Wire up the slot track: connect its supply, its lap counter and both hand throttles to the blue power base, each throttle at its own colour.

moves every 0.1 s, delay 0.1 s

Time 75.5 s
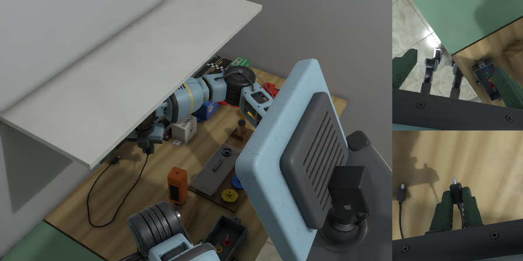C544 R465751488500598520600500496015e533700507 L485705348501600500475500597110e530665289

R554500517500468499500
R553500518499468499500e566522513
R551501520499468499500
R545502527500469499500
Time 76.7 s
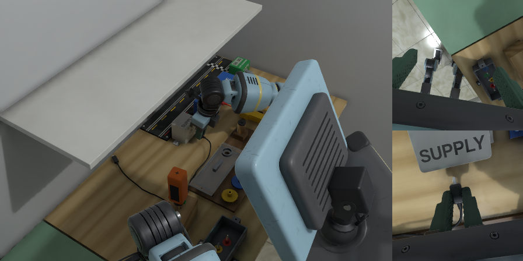C544 R504759513483598510553500585015e589720512 L485705348501600500475500597110e530665289

hold
R500500501
R499501504
R497501506e499497501
R495501508e496497501
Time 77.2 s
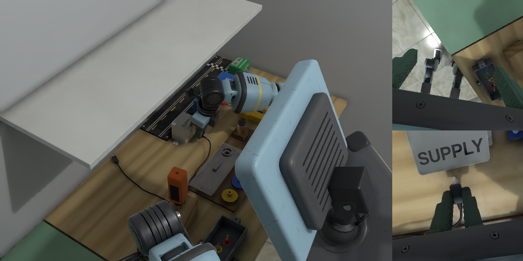C544 R503759514483598511553500585015e589720512 L485705348501600500475500597110e530665289

R494501508e496496502
R493501507e495497502
R492500506
R489499507
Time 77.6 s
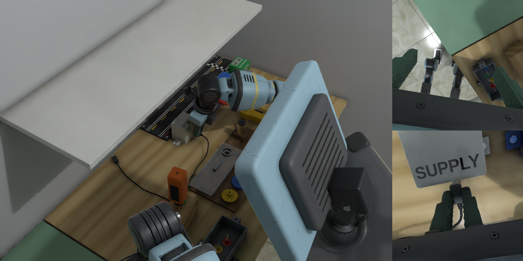C544 R501760517485598510552500585015e587718513 L485705348501600500475500597110e530666289

R488502508
R489502508
R488502508
hold
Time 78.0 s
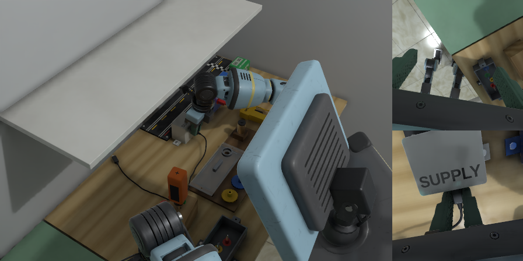C544 R499759518485599509553500585015e584717514 L485705348501600500475500597110e530666289

R489502508502499503500
R495502504
R500502500
R501501499
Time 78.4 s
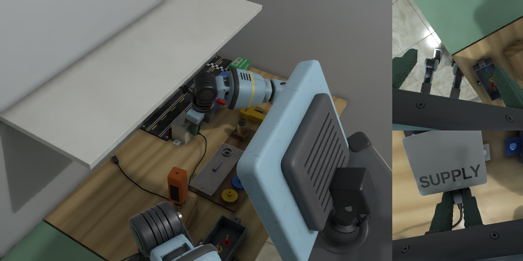C544 R499759518485598510552500585015e584718513 L485705348501600500475500597110e530666289

R501501499
hold
hold
R500501500499500500519
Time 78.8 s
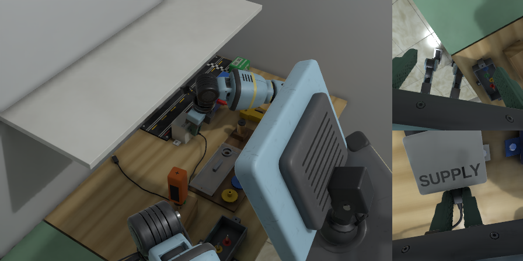C544 R499760518483598511552500585015e585718513 L484705348501600500475500597110e530666289

hold
hold
hold
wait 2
R502495498
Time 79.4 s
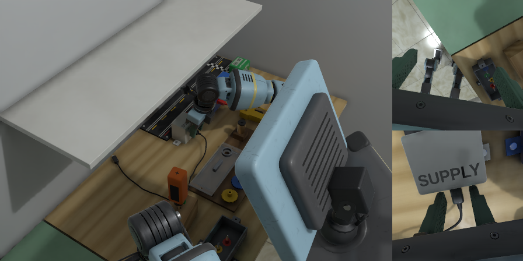C544 R500760518483598510552500585034e586718513 L485705348501600500475500597110e530666289

R504490496500500500504
R503484490501501500500
R501481483501503501500
R494484471501505502500
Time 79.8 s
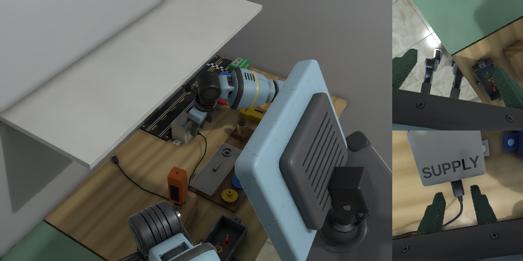C544 R501756516483598511553500585038e586718513 L485705348501600500475500597110e530666289

R487491462501507502500
R476496463501508502500
R466499471501509502503e459485505
R456500481502509502500e451481503
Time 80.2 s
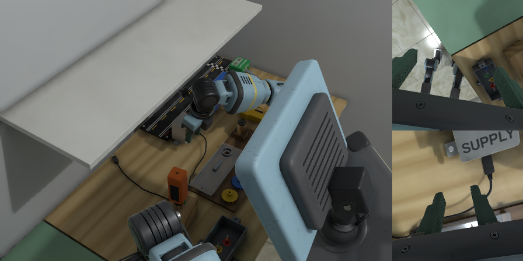C544 R495751501481597514561500579038e578717514 L485705348501600500475500597110e530666289

R450501489502509502500e449480500
R446501494502509502500
R446500495502509502500
R445499495502508502500
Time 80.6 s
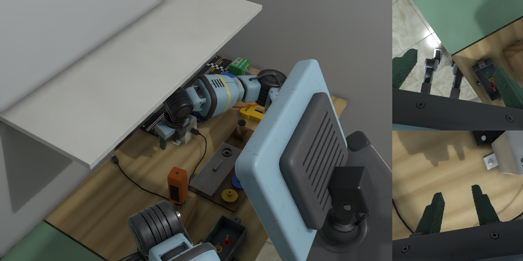C544 R474751495481596520571500570041e556708514 L485705348501600500475500597110e530665289

R445499495502508502500
R446500496502509503500
R448502496503509503500
R456508497503507502500
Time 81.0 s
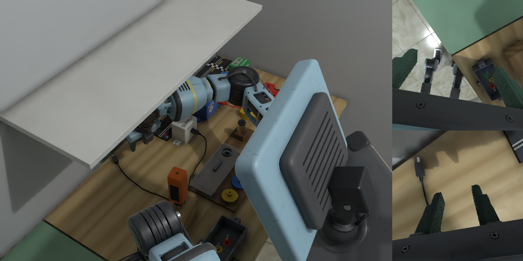C544 R451751492482595525580500560041e533701507 L485705348501600500475500597110e530665289

R466513498502506502500e468499480
R478514500501505502500e480504486 Le499502500
R489512500501503501500
R495506500
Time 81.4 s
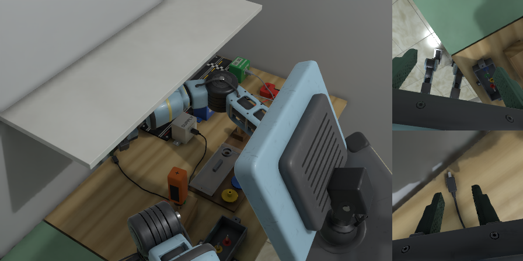C544 R435756491483594529586500551041e519699498 L484705348501600500475500597110e530666289

hold
hold
hold
R500506502
R499513503500501500500
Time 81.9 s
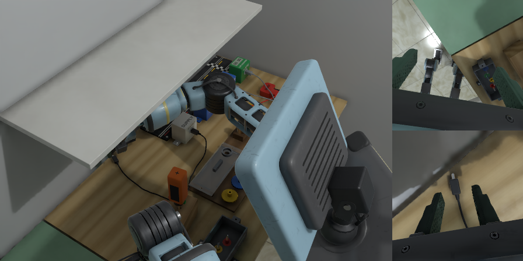C544 R434757491482594530586500551041e518700497 L485705348501600500475500597110e530666289

R498519504
R498521503
R499517501
R499511500
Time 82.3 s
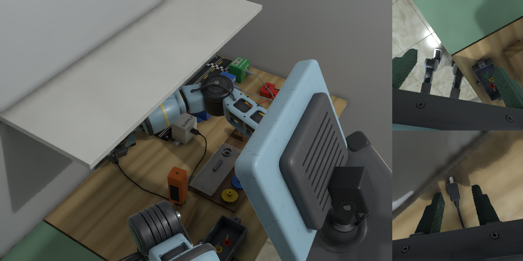C544 R433765492483594530587500550041e517701496 L485705348501600500475500597110e530666289

R500505500
hold
hold
R500500501500500500467
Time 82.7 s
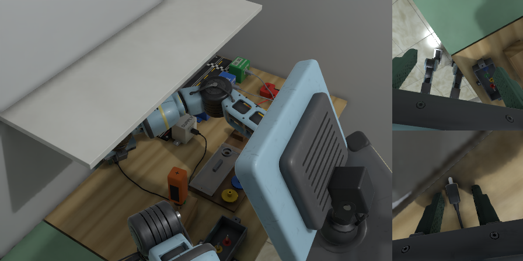C544 R433768492483594530587500550041e516702496 L485705348501600500475500597110e530666289

hold
R500500500
hold
hold
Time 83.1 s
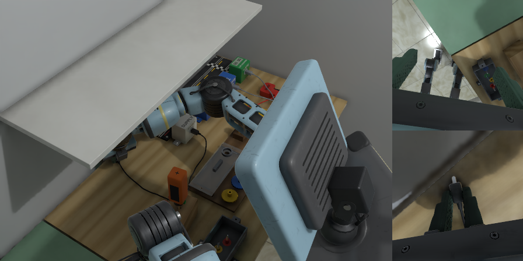C544 R433768492483594530587500550015e516702496 L485705348501600500475500597110e530666289

hold
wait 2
R501494500500501500500
R504487501500503500500
R512475503500509500500
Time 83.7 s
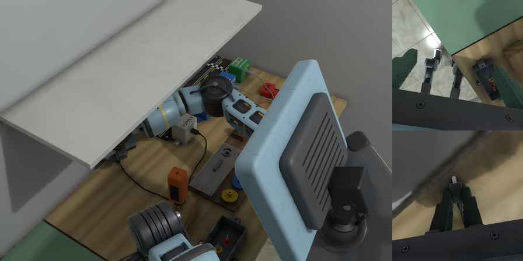C544 R434766492483594530587500549015e516702496 L484705348501600500475500597110e530666289

R521467506500514500500
R532469509499518500500
R543477511499522499500
R552487513500523499500
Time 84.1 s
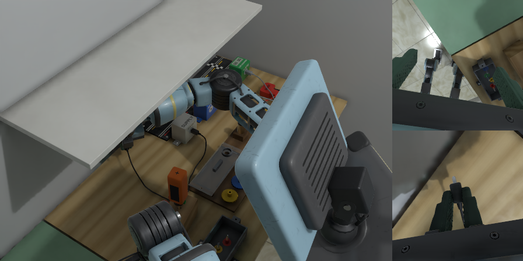C544 R445753495490594533596501528015e523699500 L485705348501600500475500597110e530666289

R558494513500522499500
R560494510500520499500
R559490506500517499500
R558488504500514499500
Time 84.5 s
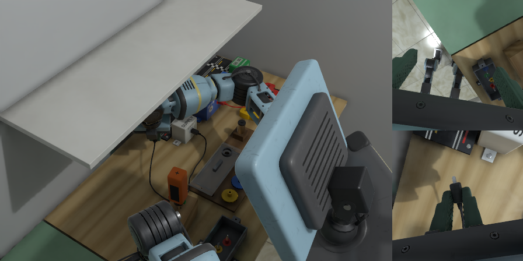C544 R469749500500594534600501497015e539702509 L485705348501600500475500597110e530666289

R556490503500512499500e541514511 Le500500500
R550497504500510499500
R545505507500506499500
R539508517499499499500
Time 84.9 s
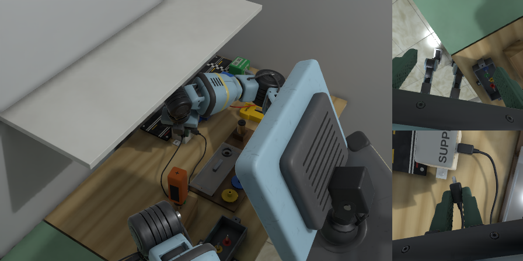C544 R492747502506594534598500481015e556709514 L485705348501600500475500597110e530666289

R536508529499492499500e552507502
R535504539500486500500e559496499
R534500543501482500500e557498494
R530498542500479500500e552502491
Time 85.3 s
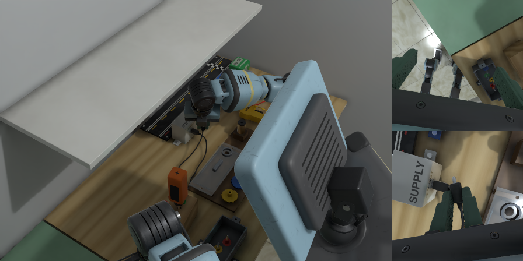C544 R508749516502594534600500496015e578712515 L485705348501600500475500597110e530666289

R525499538500476500500
R518500533501472500500
R512502527501469500500
R509507522500467499500e524512489
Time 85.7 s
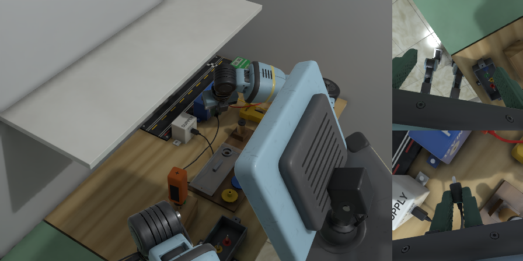C544 R518749532488594532594500533015e598714510 L485705348501600500475500597110e530666289

R507512518500467499500
R506518514500468500500
R505520510500470500500
R503516507501478500500
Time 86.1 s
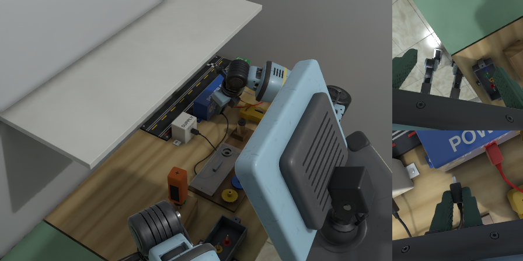C544 R521755539475594523568500573015e607718506 L485705348501600500475500597110e530666289

R502510504501486500500
R501505502500493500500
hold
R500500500
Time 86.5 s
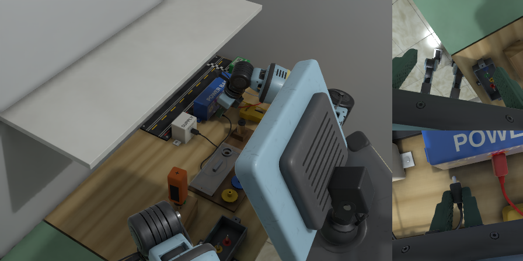C544 R521759541471594519553499585015e609720504 L485705348501600500475500597110e530666289

hold
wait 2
R499500504500499500500
R497501507
R495501508
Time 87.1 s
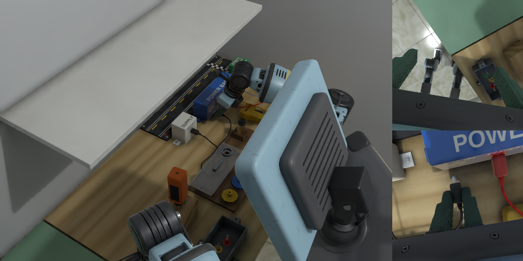C544 R521759542471594519553499585015e608720505 L485705348501600500475500597110e530666289

R494501509
R493500508501499500500
R492500506
R490500506
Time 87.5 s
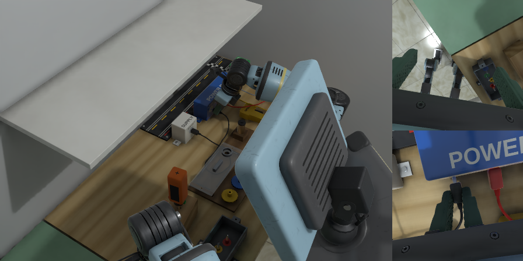C544 R519759545471594519552499585015e606720506 L485705348501600500475500597110e530666289

R489501507
R487501508
R486501509
hold
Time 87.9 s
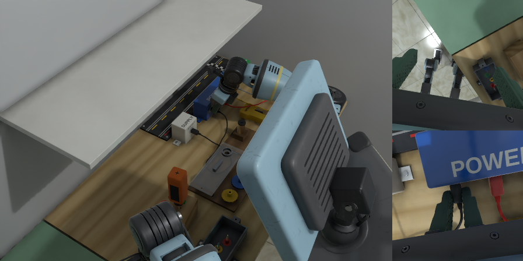C544 R517759546473595518552499585015e603719508 L485705348501600500475500597110e530666289

R489501507
R495501503
R501501500
R501500499
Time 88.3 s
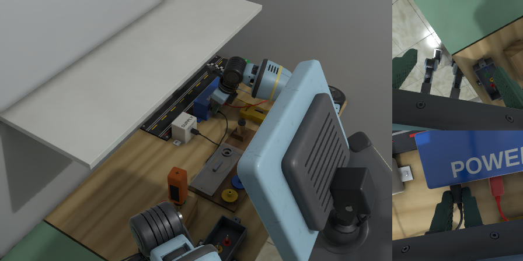C544 R517759546473595518552499585015e603719508 L485705348501600500475500597110e530666289

R501500499
hold
hold
R500500499499500500519
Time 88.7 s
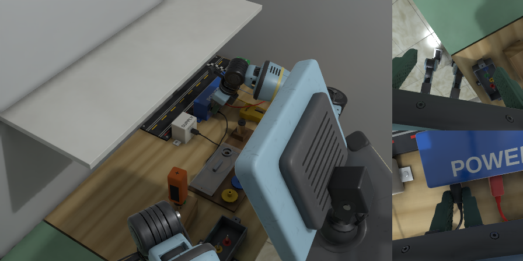C544 R517759546471594519552499585015e605720507 L484705348501600500475500597110e530666289

hold
R501500499500500500500
hold
hold
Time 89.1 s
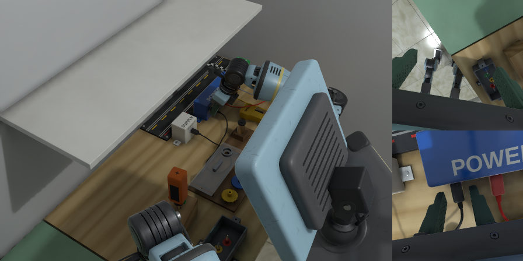C544 R518759546470594519552499585034e605720507 L485705348501600500475500597110e530666289

hold
R502496499
R504491498500500500516
R510484496499500499500
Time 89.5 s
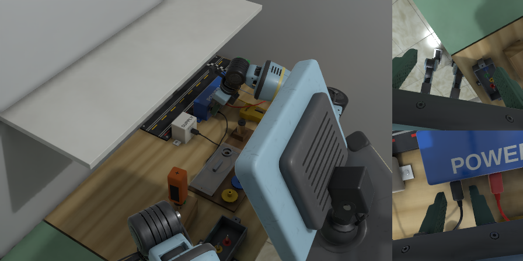C544 R518758545470594519552499585034e605720506 L485705348501600500475500597110e530666289

R517479494499500499526
R528478492498500497500
R537479491497501496500
R543481491497501495500e526489487
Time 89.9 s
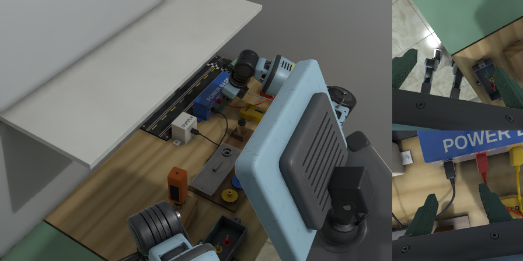C544 R528749543474595517552499585060e610718504 L485705348501600500475500597110e530666289

R545483491497500495500
R545484491496500495500
R542485491496500496500
R531489494497500497500
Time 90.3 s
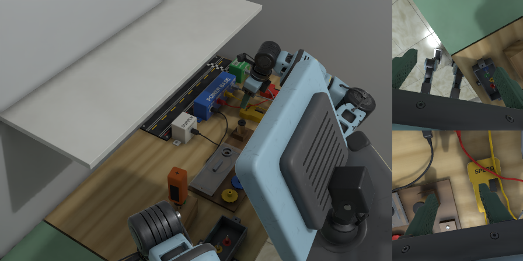C544 R547742539480597513553500585060e621714498 L485705348501600500475500597110e530666289

R520493496498501497500
R509497498
hold
hold
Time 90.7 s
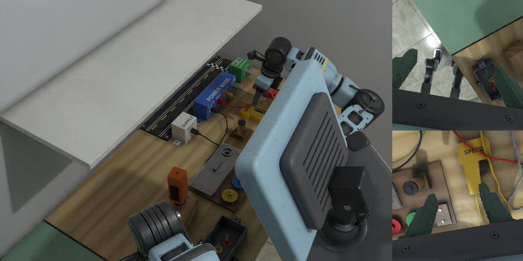C544 R555739537483598510553500585060e626712494 L485705348501600500475500597110e530666289

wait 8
R501500500
hold
R500500500
hold
hold
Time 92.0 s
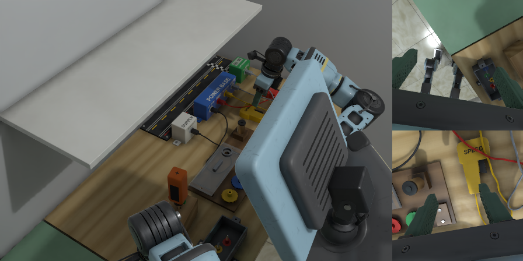C544 R555739537483598510553500585060e626712494 L485705348501600500475500597110e530666289

done
